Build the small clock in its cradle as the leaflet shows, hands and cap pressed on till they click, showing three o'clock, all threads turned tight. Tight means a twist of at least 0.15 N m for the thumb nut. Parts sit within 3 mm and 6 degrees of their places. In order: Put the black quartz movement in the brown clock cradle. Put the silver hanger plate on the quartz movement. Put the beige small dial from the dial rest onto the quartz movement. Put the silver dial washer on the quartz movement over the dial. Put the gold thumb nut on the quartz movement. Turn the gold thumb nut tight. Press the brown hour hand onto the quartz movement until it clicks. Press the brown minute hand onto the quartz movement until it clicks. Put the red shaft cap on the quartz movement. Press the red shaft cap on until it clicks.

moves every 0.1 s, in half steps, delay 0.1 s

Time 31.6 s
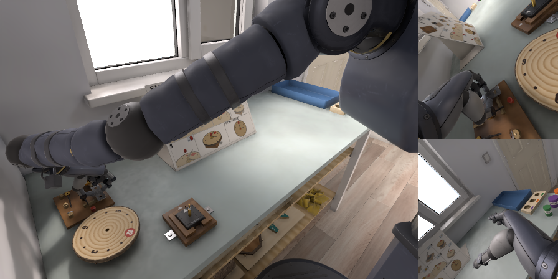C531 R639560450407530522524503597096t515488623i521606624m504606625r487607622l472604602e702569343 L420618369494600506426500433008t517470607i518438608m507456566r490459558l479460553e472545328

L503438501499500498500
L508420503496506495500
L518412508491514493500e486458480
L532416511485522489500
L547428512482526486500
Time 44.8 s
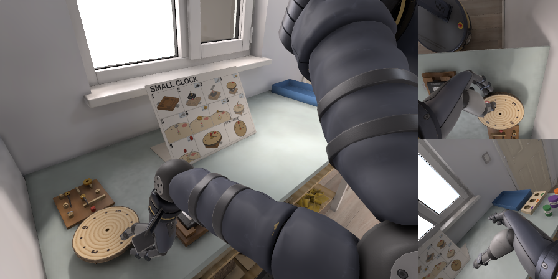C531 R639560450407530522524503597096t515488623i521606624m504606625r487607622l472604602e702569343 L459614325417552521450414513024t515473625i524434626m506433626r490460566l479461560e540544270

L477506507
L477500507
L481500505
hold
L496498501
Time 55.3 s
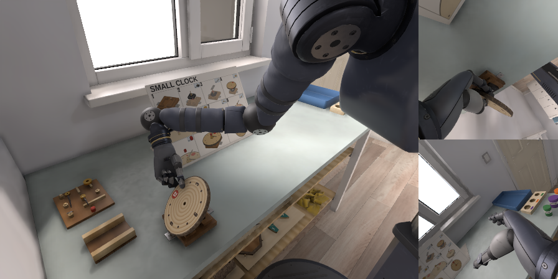C531 R639560450407530522524503597096t515488623i521606624m504606625r487607622l472604602e702569343 L486605362555507417511401498000t500458620i523453622m507440627r490457556l478458551e536570393

Lt522470485i497507496m498521488
Lt523475489i498504498m497518490
Lt523478492i499503499m498517491
Lt523481493m500516492
L500500500t520482494i498510496m501515493
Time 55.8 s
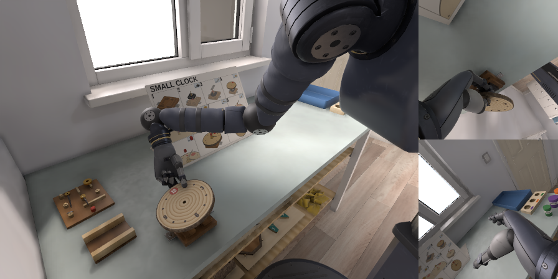C531 R639560450407530522524503597096t515488623i521606624m504606625r487607622l472604602e702569343 L486605362556507417511401498002t507460622i524445625m505440626r490457556l478458551e536570393

Lt516482493m500515492
Lt511482493m499512493
Lt507482493i496512495m498510495
Lm498508496
Lt505482493m499507497
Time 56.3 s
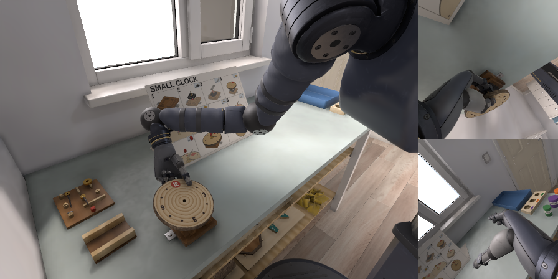C531 R639560450407530522524503597096t515488623i521606624m504606625r487607622l472604602e702569343 L486605362555507417511401498005t517464625i524444626m506445624r490457556l478458551e536570393

Li498511495m500506497
hold
Lt504483494m500506498
hold
L500496500499498498500i497511496
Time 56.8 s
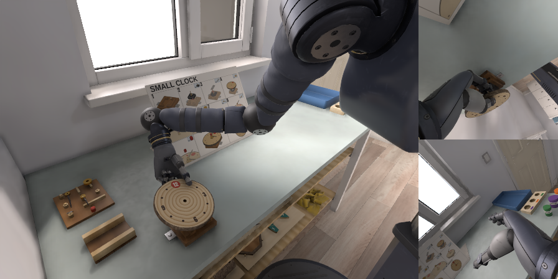C531 R639560450407530522524503597096t515488623i521606624m504606625r487607622l472604602e702569343 L486605362555507417511401498005t517464624i524444625m506444625r490457556l478458551e536570393

L500492500499496496500t503483494m500506497
L499494498500492494500
L499498498502490493500e481488512
L500500500501490491500
L500500500501492491500e480484514
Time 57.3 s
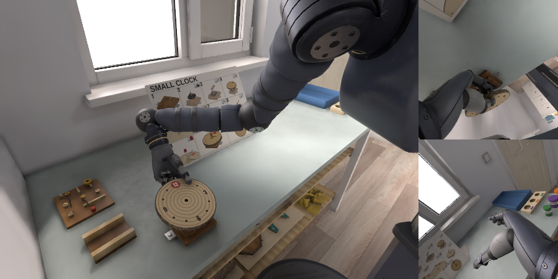C531 R639559450407530522524503597096t515488623i521606624m504606625r487607622l472604602e702569343 L487604362561505421506400498005t517464624i523444625m506444625r490457556l478458551e533569394

L499500498501490491500
L499500498501490491500e477484513
L499500498501490491500e478482515
L500500500501492491500
L500500500499492492500e479486508
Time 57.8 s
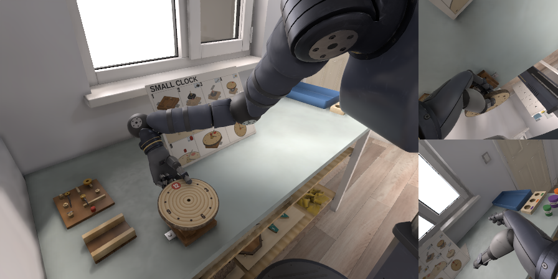C531 R639560450407530522524503597096t515488623i521606624m504606625r487607622l472604602e702569343 L487604362568500427497400497005t517464624i523444625m506444625r490457556l478458551e527565398

L502500499500492494500
L500498500t502483493i498510496
hold
hold
hold
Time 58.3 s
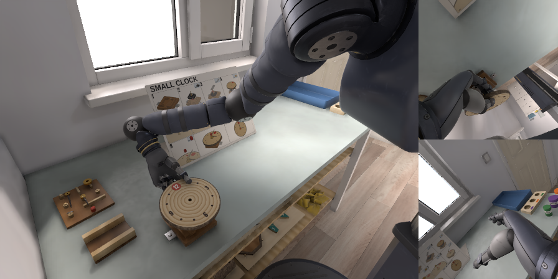C531 R639560450407530522524503597096t515488623i521606624m504606625r487607622l472604602e702569343 L487604362571498430494400497005t516464624i523444625m506444625r490457556l478458551e524563398

L500500500499500498500
hold
hold
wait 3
L501500497
hold
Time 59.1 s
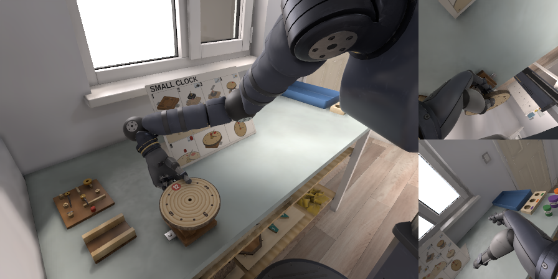C531 R639560450407530522524503597096t515488623i521606624m504606625r487607622l472604602e702569343 L487604362571497430493400497005t516464624i523444625m506444625r490457556l478458551e524563398

hold
hold
L501500502497502503500e502492510
L501502502495502504500e503488514
L501504502495504504500e504490511
L500504500493504505500
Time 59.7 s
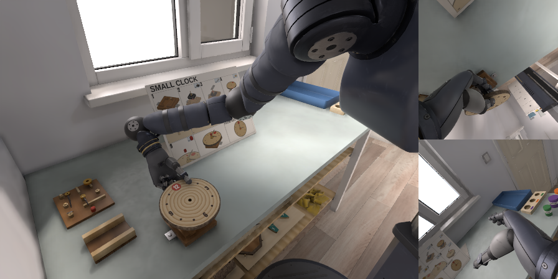C531 R639560450407530522524503597096t515488623i521606624m504606625r487607622l472604602e702569343 L487604362570497429494400499005t516464624i523444625m506444625r490457556l478458551e524562400

L501506502493504505500t502483494e505492509
L500508500495504504500
L501510502e499492509
L500512500499500503500e495490508
L500510500e494490507
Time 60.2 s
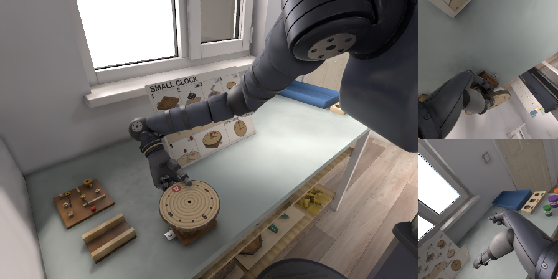C531 R639560450407530522524503597096t515488623i521606624m504606625r487607622l472604602e702569343 L487606362568496427498400503005t515464624i523444625m506444625r490457556l478458551e525560402

L499510498e493492505
hold
hold
hold
hold
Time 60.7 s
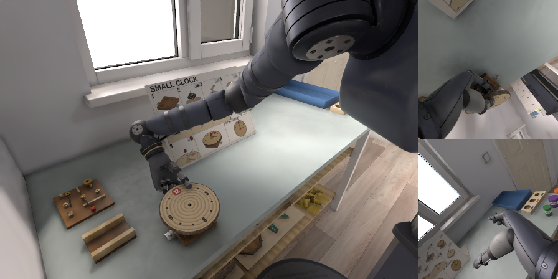C531 R639560450407530522524503597096t515488623i521606624m504606625r487607622l472604602e702569343 L487608362568497427499400504005t515464624i523444625m506444625r490457556l478458551e524558403

hold
L501502502498500501500
L501504502497500503500i499508497e500492506
L501504502497502503500e498488511
L501506502499502503500e497488510
L500508500e497490508
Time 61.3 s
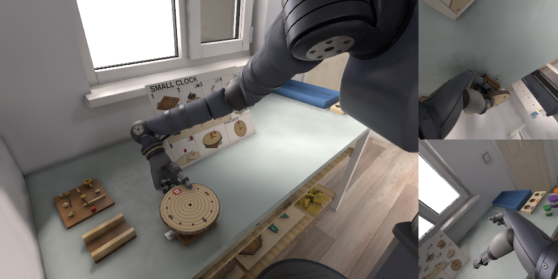C531 R639560450407530522524503597096t515488623i521606624m504606625r487607622l472604602e702569343 L487609363568497427500400505005t515464624i524444625m506443625r490457556l478458551e524557404

L499508498501500502500e496490506
L500506500501500504500e496490506
L500506500e497490508
L502504499503500501500
hold
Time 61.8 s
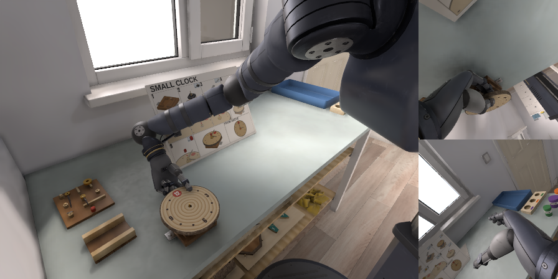C531 R639560450407530522524503597096t515488623i521606624m504606625r487607622l472604602e702570343 L487611362568499427503400504005t515464624i524444625m506443625r490457556l478458551e522554406

hold
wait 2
L498498501
Le493490505
L497500499
Le489488504
